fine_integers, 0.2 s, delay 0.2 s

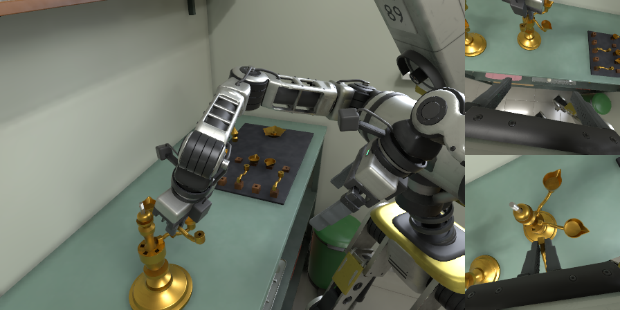R 556 -99 226, 25 -33 -91, -80 -59 -1, 11. L 313 47 326, 38 -43 -82, -76 -65 -1, 110. Base. Camera 593 381 665, -27 -81 -52, -94 34 -3
55614,-9906,22649,25901,-13089,5690,1143,31338,4709,32642,25218,-11697,8000,11000,0,0,0

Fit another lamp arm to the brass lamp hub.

58560,-9601,19727,24935,-14548,5442,0,31334,4673,32668,25203,-11699,8001,11000,-1,-3,-3
